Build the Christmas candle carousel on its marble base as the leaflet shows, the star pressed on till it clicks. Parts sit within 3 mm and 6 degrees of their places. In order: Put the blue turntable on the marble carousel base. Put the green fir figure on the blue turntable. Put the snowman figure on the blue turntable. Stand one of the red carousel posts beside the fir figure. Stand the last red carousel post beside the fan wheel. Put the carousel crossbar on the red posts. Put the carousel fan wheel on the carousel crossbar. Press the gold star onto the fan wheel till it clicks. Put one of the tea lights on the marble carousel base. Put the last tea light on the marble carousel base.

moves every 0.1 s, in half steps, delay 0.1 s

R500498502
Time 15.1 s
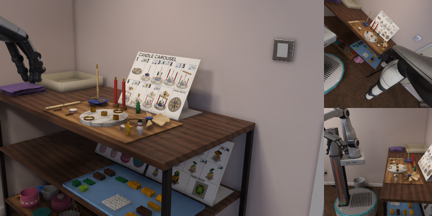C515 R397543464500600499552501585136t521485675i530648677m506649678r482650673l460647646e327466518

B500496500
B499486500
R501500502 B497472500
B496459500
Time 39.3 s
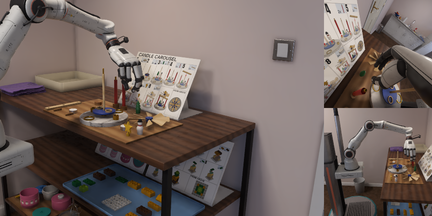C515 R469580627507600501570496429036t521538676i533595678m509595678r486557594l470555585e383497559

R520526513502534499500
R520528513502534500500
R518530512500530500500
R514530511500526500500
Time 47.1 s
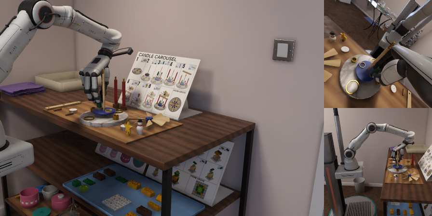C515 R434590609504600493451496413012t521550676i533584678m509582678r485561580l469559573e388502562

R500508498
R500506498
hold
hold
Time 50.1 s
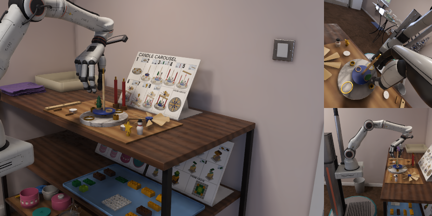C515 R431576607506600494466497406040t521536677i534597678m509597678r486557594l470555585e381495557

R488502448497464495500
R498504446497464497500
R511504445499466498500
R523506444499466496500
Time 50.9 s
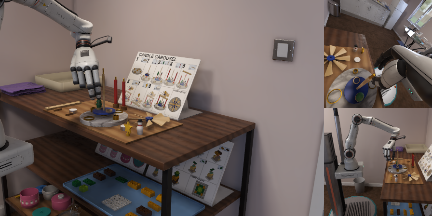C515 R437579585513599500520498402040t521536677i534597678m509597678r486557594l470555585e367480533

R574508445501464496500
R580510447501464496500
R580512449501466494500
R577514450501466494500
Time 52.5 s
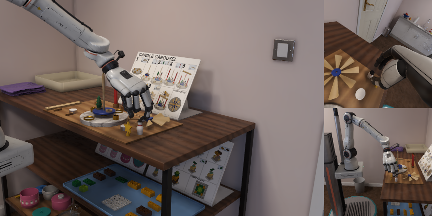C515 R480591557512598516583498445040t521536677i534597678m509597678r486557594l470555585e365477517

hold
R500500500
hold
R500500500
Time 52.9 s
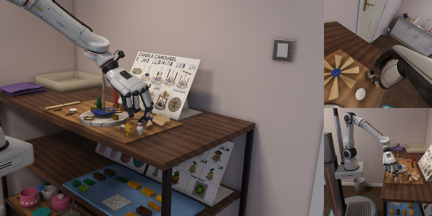C515 R480591557513598516583498444040t521536677i534597678m509597678r486557594l470555585e366477517

hold
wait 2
R499516504500498500500
R503534507
R504544507
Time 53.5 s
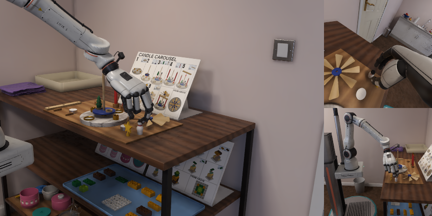C515 R481594558512598516584498445040t521536677i534597678m509597678r486557594l470555585e366477517

R504544507
R503538507
R501528504
R500514502
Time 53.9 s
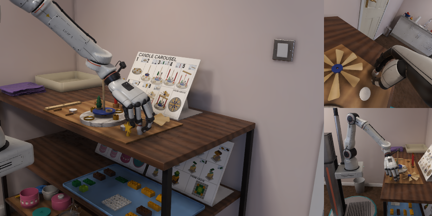C515 R482603559512598516584498445040t521536677i534597678m509597678r486557594l470555585e373479521

hold
hold
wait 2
Rt500506500i500494500m500495500
hold
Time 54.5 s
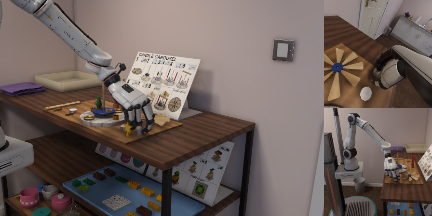C515 R482604560512598516584498445040t521536677i534597678m509597678r486557594l470555585e374479522

Rt500506500i500494500m500495500
Rt500505500i500494500m500495500
Rt500504500i500494500m500495500
Rt500504500i500494500m500495500
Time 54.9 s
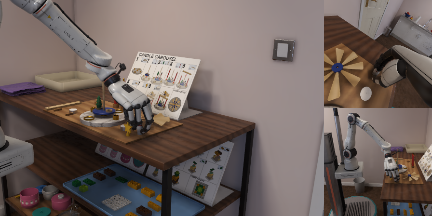C515 R482604560512598516584498445024t521544677i534589678m509590678r486557594l470555585e374479522

Rt500504500i500494500m500495500
Rt501500500i500499500m500495500
Rt500502499i500497499m500499499
Rt501506498i499496498m500499498r500500499l500500499
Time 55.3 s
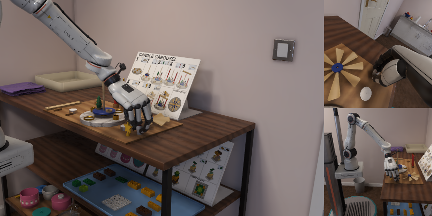C515 R482604560512598516584498445020t521544677i534585679m509585678r486557594l470555585e374479522

Rt501511497i499495498m500498498r500500496l501500496
Rt501509498i499496499
Rr500500496l501501496
Rr500500496l501501496
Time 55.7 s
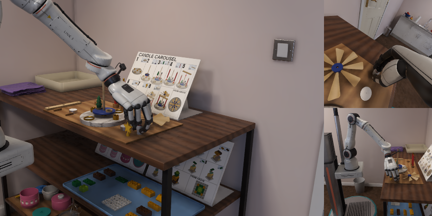C515 R482604560512598516584498445018t521546676i534585678m509586677r486557590l470555581e374479522

Ri499494498r500501496
Rr500501496l501501497
Rt501508498r500501496l500501497
R500494500500498500500t501509498r500501496l500501497
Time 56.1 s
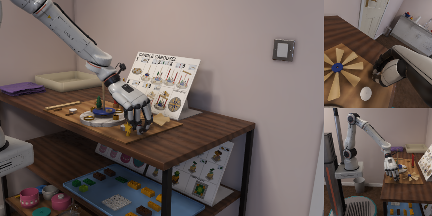C515 R482604560512598516584498445018t521546677i534584678m509586677r486557585l470557577e374479522

R500484500500494500500r500501496l500501497
R498478501500488500500l500501497
R493476504502478500500m499497499r499502498
R485476511502470500500t501510497r499502498l500501499
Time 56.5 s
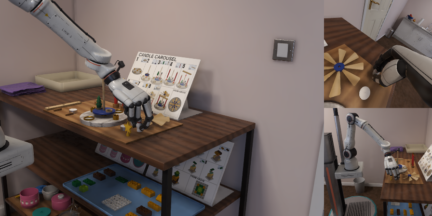C515 R481601560511598516587498451018t521546677i534585678m509586677r486558581l469558573e372478520

R479474518502466500500m500496499
R474476525501466502500m500496499r500502499
R470476530501466502500
R467476535502466500500i499494498
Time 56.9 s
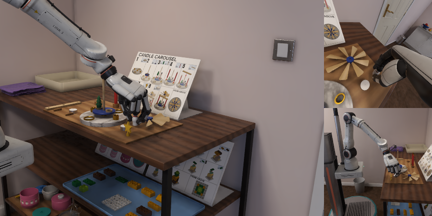C515 R476596565506598519597499475017t521547676i534585678m509586678r486561580l469559572e365477516

R464478539502466500500
R461478544501464502500
R460480546501464502500
R462482549502466500500
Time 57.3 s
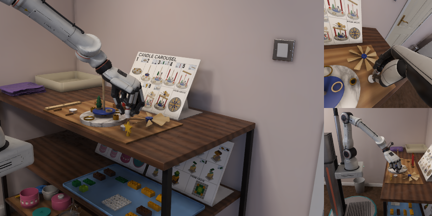C515 R468591573500598520600499501017t521546676i534584678m509586678r486561580l469559572e359476513

R462484551502466500500
R459488552501464502500
R459492554501464502500
R461496554504466501500
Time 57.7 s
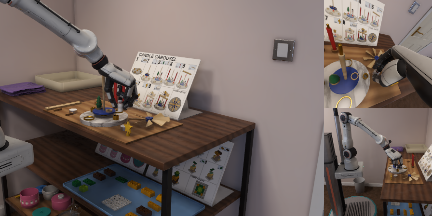C515 R460588584496598518596499527017t521546676i534584678m509586678r486561580l469559572e356476511

R459500554504466501500
R460504548502468500500
R464506539502472500500
R471506528504478501500
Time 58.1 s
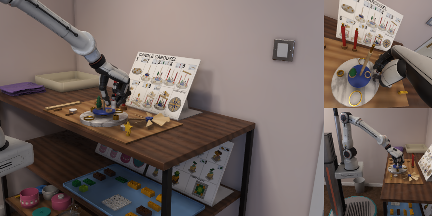C515 R451588595492598517587498550017t521546676i534584678m509586678r486561580l469559572e356476512

R477504519503486503500
R485502511503492503500
R493500504
hold
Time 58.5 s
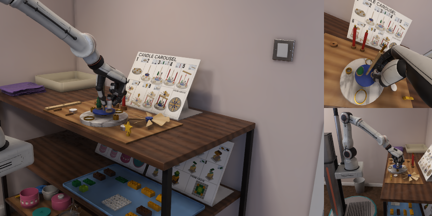C515 R447589598490598517582498558017t521546676i534584678m509586678r486561580l469559572e357476512

hold
hold
hold
R500504498
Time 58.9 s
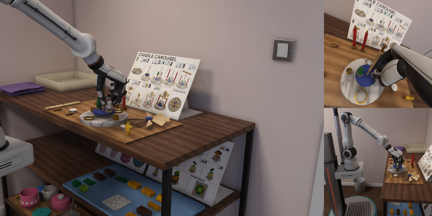C515 R447589598490598517582498558017t521546676i534584678m509586678r486561580l469559572e357476512

R500508498
R499510498
R499508498
R500508498
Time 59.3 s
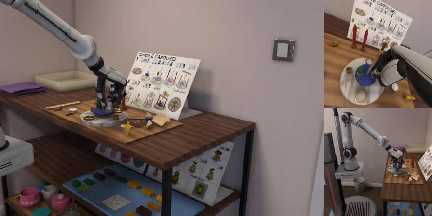C515 R447591598490598517582498558017t521546676i534584678m509586678r486561580l469559572e358476513

R500508500
R498508500
R498506500
hold
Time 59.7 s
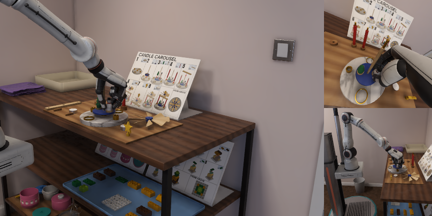C515 R447593598489598517582499558017t521546676i534584678m509586678r486561580l469559572e359476513

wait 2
Rt500505499i499497499m500498499
Rt499500500i500499500m500499500
Rt500499500i500501500m500501500
Rt500499500i500502500m500502500
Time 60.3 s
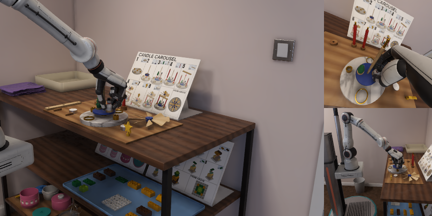C515 R447593598490598517582498558018t521546677i534585678m509586678r486561580l469559572e359476514

Rt500498500i500503500m500503500
Rt500497500i500503500m500503500
Rt501493500i500509500m500507500r500497504l501498504
Rt501495500r500496505l500498504
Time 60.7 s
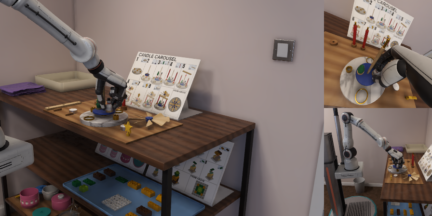C515 R447593598490598517582498558024t521543677i534588678m509589678r486561580l469559572e359476514

Ri499506500r500497509l501497508
Rr500499505l500499505
Rr500500504l501500505
Rr500500503l500500502
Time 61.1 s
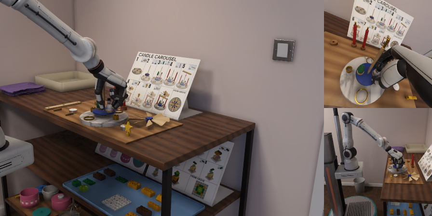C515 R447593598490598517582498558035t521538677i534595678m509595678r486557588l469556580e359476514

Rl501500502
Rr500500503l500500502
Rr500500503l501500502
hold
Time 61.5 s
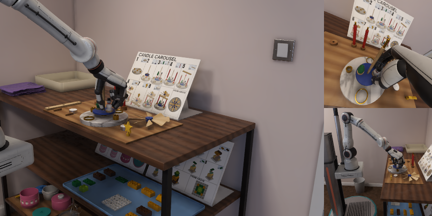C515 R447593598490598517582498558036t521538677i533595678m509595678r486557592l469556583e359476514

Rl501499501
R500488498t500501500i500499500m500499500
R503470495t500505499i500497499m500498499r500500499l500500499
R504454491t500501500i500499500m500499500r500500501l500500501
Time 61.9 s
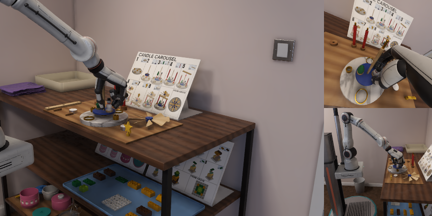C515 R447592598490598518582498558035t521539677i533595678m509594678r486557593l470555584e359476513

R505444489t500504499i500498499m500498499r500500499l500500499
R510442494498496500500t501506498i500497499m500497499r500500496l500500497
R516446504498490500500t500500501i500499500m500499500r500500501l501500500
R525452524498482500500t500499501r500500501
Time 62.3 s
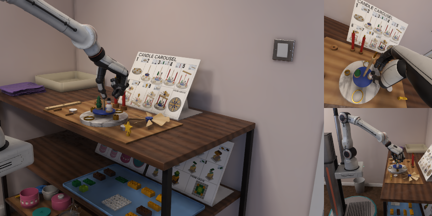C515 R449580596490598517581498559026t522544675i533592677m509591677r486557591l470556582e354476510

R535454551497476497500t500502500i500499500m500499500r500501500l501500500
R534458574497472495500t499500500i500501500m500501500r500500501l500500501
R522462589499470496500t500498500i500500501
R508468596499470494500i500500501m500501501
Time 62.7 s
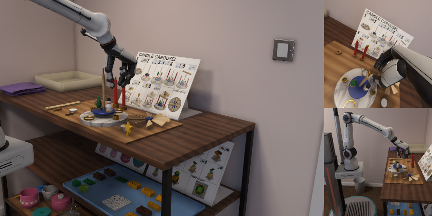C515 R455570609490599512568498573027t521544676i534592677m509592677r486557593l470556584e362476515

R493472599499472494500
R483476601500472492500
R474482601500474492500
R471488600500474492500
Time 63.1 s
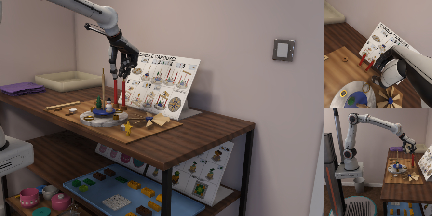C515 R454565630493599507550497587030t521541676i533592678m509592678r486557594l470555585e371479525

R469492598500474490500
R471496590500474490500
R475504570500476490500
R485516548504482493500
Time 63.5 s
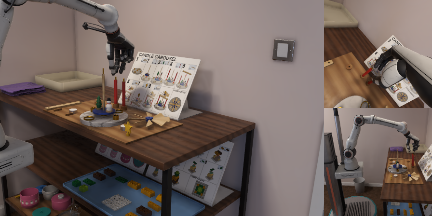C515 R448564650499600503532497595030t521541676i533592678m509592678r486557594l470555585e377483536

R491530522503490497500
R499534506502496499500
R500532500
R499522498
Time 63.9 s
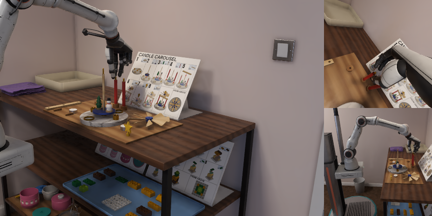C515 R447570655501600504525496597030t521541676i533592678m509592678r486557594l470555585e379486541

R499510498
hold
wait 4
R499496498
hold
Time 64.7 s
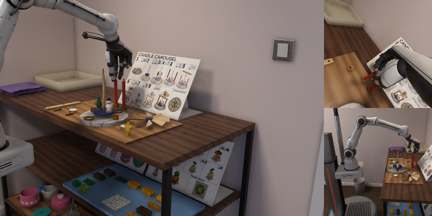C515 R447572655501600504525495597030t521541676i533592678m509592678r486557594l470555585e379486542

hold
hold
R501514496
R503530495502500499500
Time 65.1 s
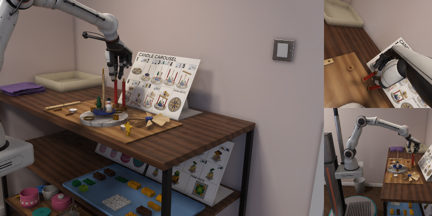C515 R447572655501600505525495597030t521541676i533592678m509592678r486557594l470555585e379486541

R501534496
R500522498
R500512498
hold
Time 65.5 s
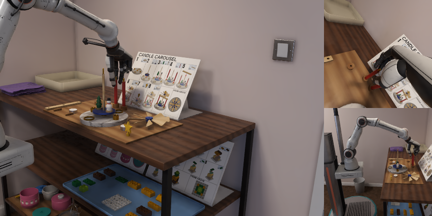C515 R447579655502600505525494597030t521541676i533592678m509592678r486557594l470555585e380486542

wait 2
Rt500505500i500494500m500495500
hold
Ri500494500m500495500
Rt500504500i500494500m500495500
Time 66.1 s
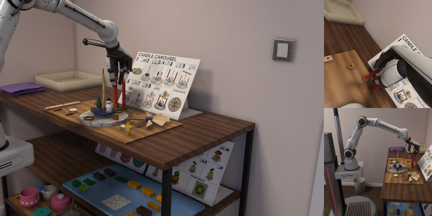C515 R447579655502600505525494597023t522544676i534587678m509589678r486557594l470555585e380486542

Ri500494500m500495500
Rt500503501i500493500m500495500
Rt500504500i500493499m500495499
Rt500504500i500493499m500495500
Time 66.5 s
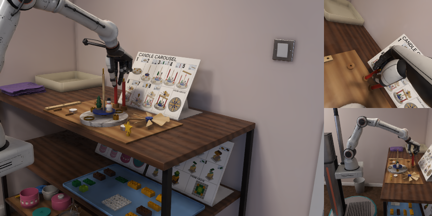C515 R447579655502600505525494597013t522548677i534580679m509583678r486557594l470555585e380486542

Rt500506500m500495500
Rt500504499i500499500m500500499
Rt500509497i499498499m500498498r500501497l500500498
Rt501514495i498495498m500495497r500500496l501500496
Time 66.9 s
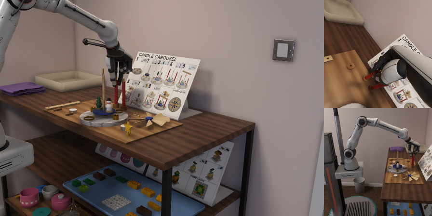C515 R447579655502600505525494597007t522550677i534576678m509581678r486557594l470555585e380486542

Rt501514495i498493497m500492496r500500496
Rt501514496i498492497m500491496r500500496l501501496
Rr499500496l501501496
Ri498493498r499500496
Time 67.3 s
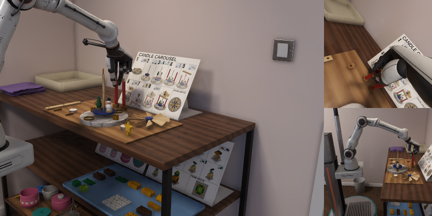C515 R447579655502600505525494597004t522552676i534575678m509580678r486557588l470556580e380486542

Rr500501496l500501497
R499488498r500501496l500501497
R499472498
R497460495r500501496l500501497
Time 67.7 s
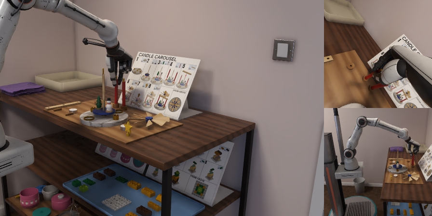C515 R447578655502600505525494597004t522552676i533575678m509580678r486558583l470558576e380486542

R494460488
R484464472500496500500
R469470448498492500500r499502499l500501499
R458480426498492500500
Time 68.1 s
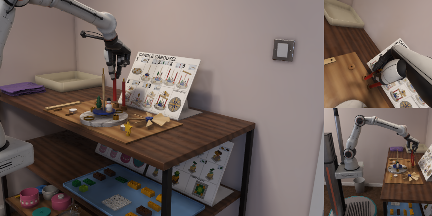C515 R445570651502600506523494597004t522552676i533575678m509580678r486558580l469558573e377484538

R450490416500490502500
R449494412500490502500r500502499
R453492409498492501500
R456492416
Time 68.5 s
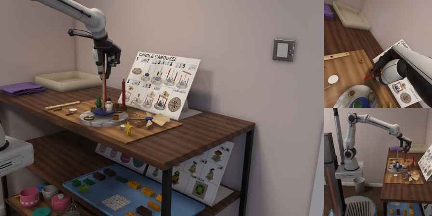C515 R435568633502600506517493598004t522552676i533575678m509580678r486561580l469559573e367478524

R460498427498498501500
R466502445
R476504462
R487504478
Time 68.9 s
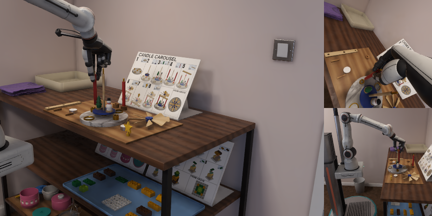C515 R427567619503600507515493599004t522552676i533575678m509580678r486561579l469559572e356476512

R494504490
R499500498
hold
hold
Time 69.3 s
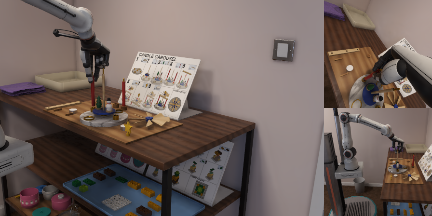C515 R426568617502600505515494599004t522552676i533575678m509580678r486561579l469559572e354476510

R500500498
R502504499
R503508497
R500508498
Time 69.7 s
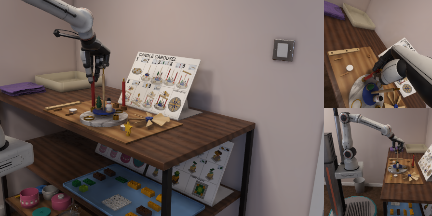C515 R426569617502600505515495599004t522552676i533575678m509580678r486561579l469559572e355476511

R500508498
R500508498
R500510498
R500498498
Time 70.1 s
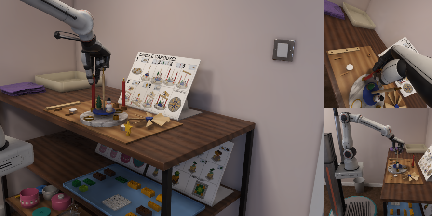C515 R426570617502600505515494599004t522552676i533574678m509580678r486561579l469559572e355476511

R499498498
hold
hold
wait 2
R500494500
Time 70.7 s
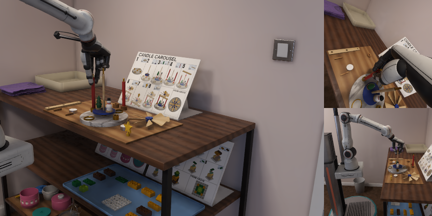C515 R426570617502600505515495599004t522552676i533574678m509580678r486561579l469559572e355476511

R500488500
hold
hold
hold
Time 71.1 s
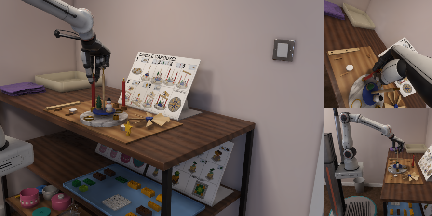C515 R426569617502600505515495599004t522552676i533574678m509580678r486561579l469559572e355476511

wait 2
R498502500500500498500
R498506500
R498508500
R499508498
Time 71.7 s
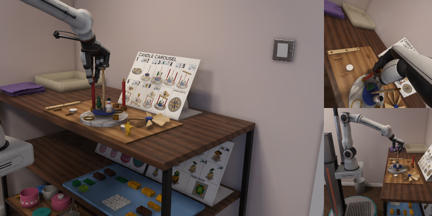C515 R426570617503600505515494599004t522552676i533574678m509580678r486561579l469559572e355476511

R499510498
R500498498
hold
hold
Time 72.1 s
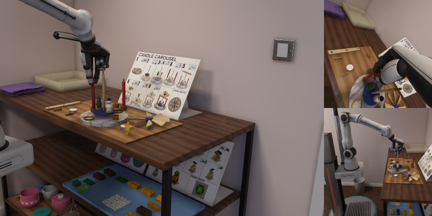C515 R426570617503600505515494599004t522552676i533574678m509580678r486561579l469559572e355476511

hold
Rt502514495i499494497m499491496
hold
R499498498
R499492498
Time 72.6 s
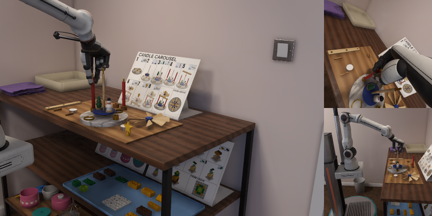C515 R426570617503600505515494599003t522552676i534574678m509580677r486561579l469559572e355476511

R499488498
hold
R500496500
hold
